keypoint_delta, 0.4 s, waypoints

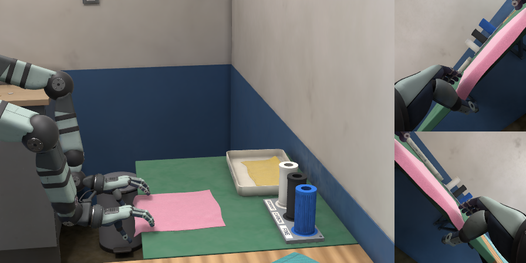R -170 785 1553, 63 77 8, 76 -64 11, 69, tips 13 -2 104, 18 80 105, 3 80 106, -11 81 102. L -197 785 1760, 63 77 9, -76 64 -11, 70, tips 12 2 104, 18 -81 105, 3 -81 105, -11 -81 102. Base. Camera 780, 0 30 95, 100 1 0

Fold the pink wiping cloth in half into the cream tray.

R522502503503497500496502499t500499500i500501500m500500500r500500500 L521502503501499499501499499t500501500i500500500m500500500r500500500 B500500500
